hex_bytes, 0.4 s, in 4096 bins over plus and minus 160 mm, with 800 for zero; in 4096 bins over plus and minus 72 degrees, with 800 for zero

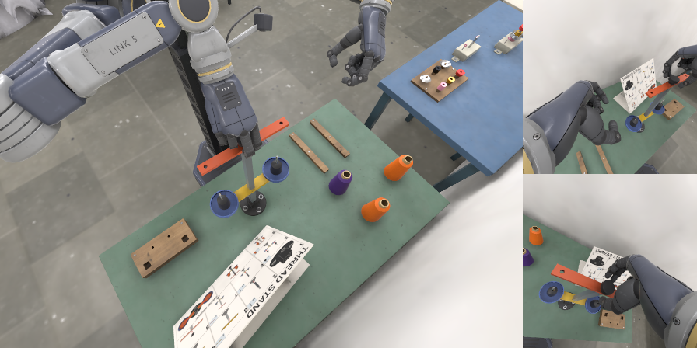R -42 450 277, -1 100 1, 43 2 -90, 39, tips 15 20 124, 24 73 125, 6 73 125, -10 40 64, -21 38 59. L 160 437 429, -57 79 -23, -38 0 93, 23, tips 17 -20 107, 17 -73 108, 6 -44 74, -10 -40 66, -21 -39 60. Base. Camera 900, -1 92 40, 100 1 0

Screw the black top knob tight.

7F07FB8077FF80435797F80080080080080080080080080080080180C7FD80C80880D7FF807800800800C24800800800800800800800800800800800800800800800800800800
